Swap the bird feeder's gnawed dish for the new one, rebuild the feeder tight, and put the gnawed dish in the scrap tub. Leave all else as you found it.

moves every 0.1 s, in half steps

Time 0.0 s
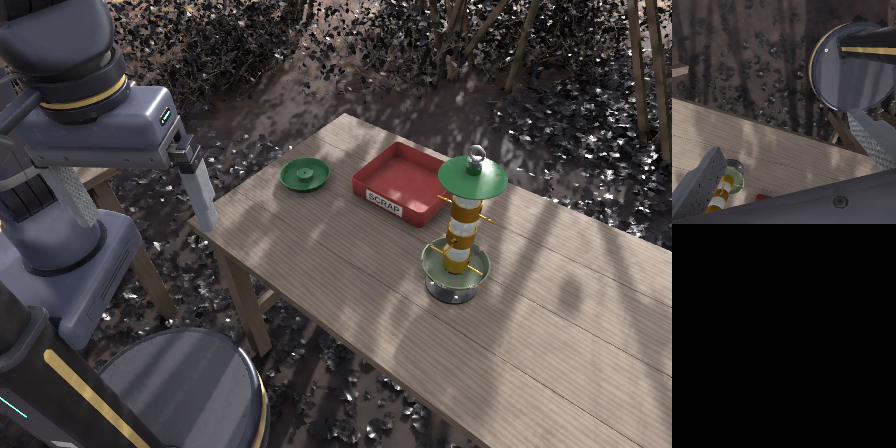C546 R454572328500600500401500511110e392542377

R498498502
B499498499
B497491496
B494482492
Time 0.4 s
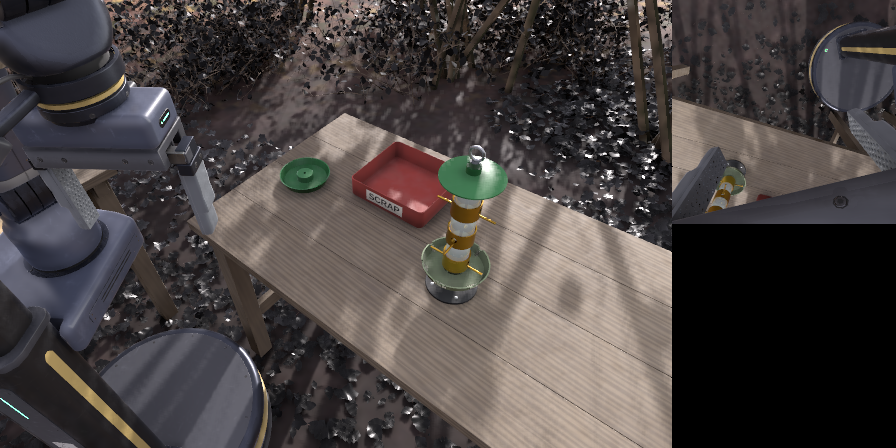C546 R455572326500600500401500512110e393542376

B491474489
B489466485
B486459481
B484452478
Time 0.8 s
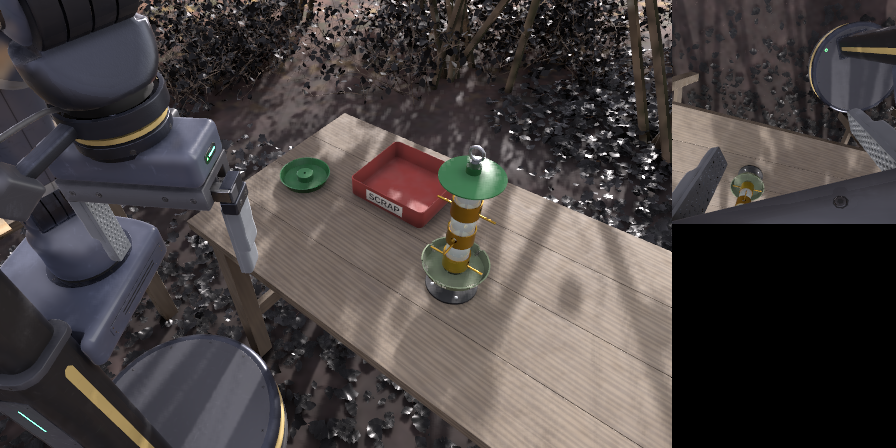C546 R467572314500600500401500517110e406542368

B482447476
R502500502 B480442474
B478439473
B477436471
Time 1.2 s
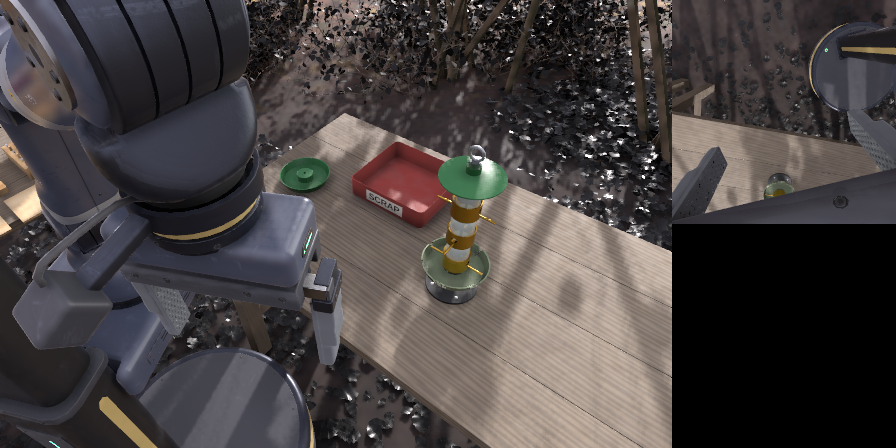C546 R486572293500600500403500524110e428542353

B477435471
B477436471
B478437472
B478438472
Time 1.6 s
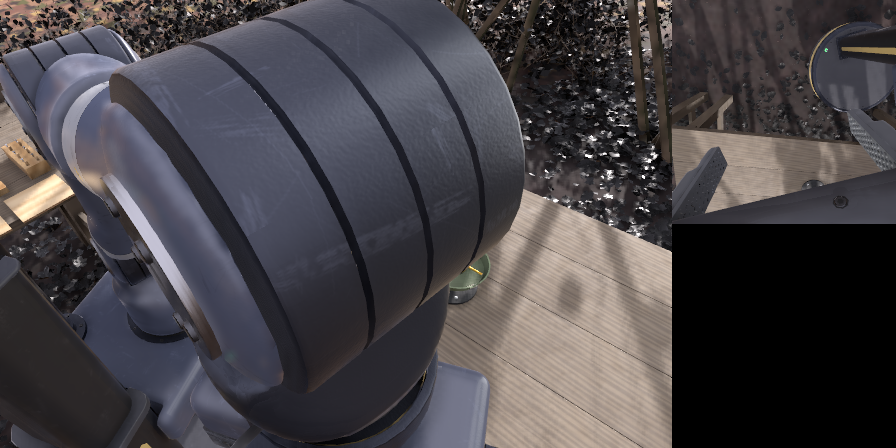C546 R503572268500600500406500533110e451542333

B480443474
B481447476
B483452478
B486459482
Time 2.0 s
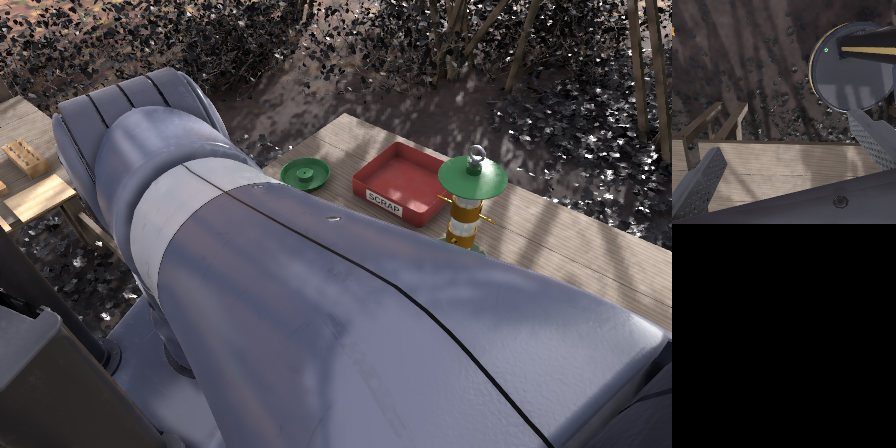C546 R516572247500600500408500540110e469542315

B488465484
B491473488
B494481492
B497491496
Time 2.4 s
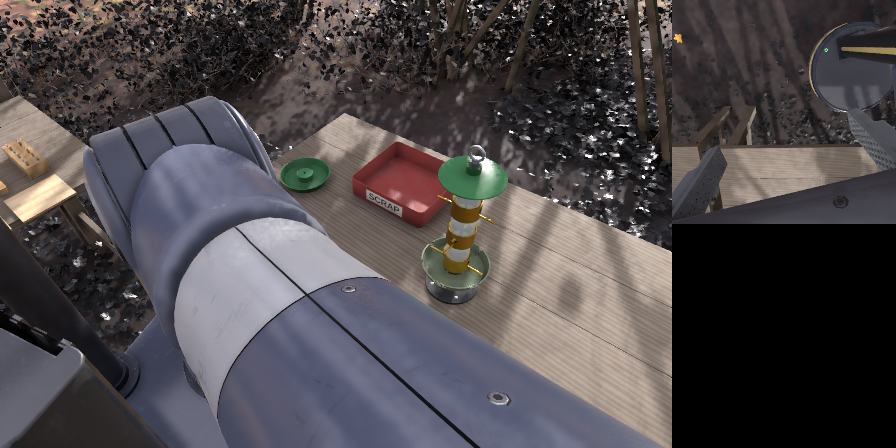C546 R521572237500600500410500543110e478542305

hold
hold
hold
hold
